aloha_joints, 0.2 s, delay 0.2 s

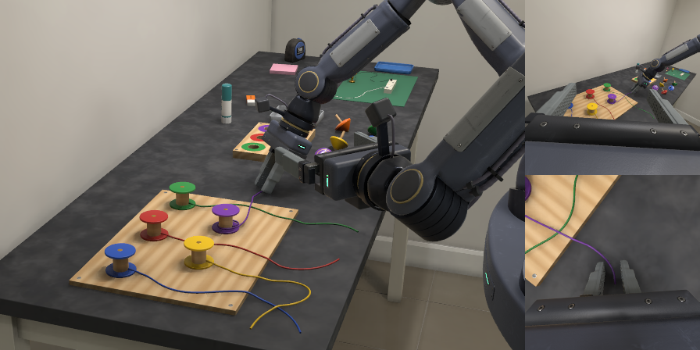R joints 17 47 3 88 3 23 122, 602 -255 815, 38 28 -88, 59 -81 0, 24. L joints 27 8 -12 121 77 77 42, 428 242 1094, 62 -78 -7, -78 -62 3, 110. Torso joints 488. Camera 303 1277 1492, 18 -90 -39, -98 -20 2
[0.471, 0.135, -0.203, 2.112, 1.350, 1.342, 0.731, 1.00, 0.292, 0.815, 0.055, 1.527, 0.056, 0.408, 2.136, 0.22, 0.488]

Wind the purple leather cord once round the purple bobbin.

[0.471, 0.136, -0.202, 2.110, 1.351, 1.341, 0.732, 1.00, 0.293, 0.820, 0.055, 1.526, 0.057, 0.404, 2.134, 0.00, 0.488]
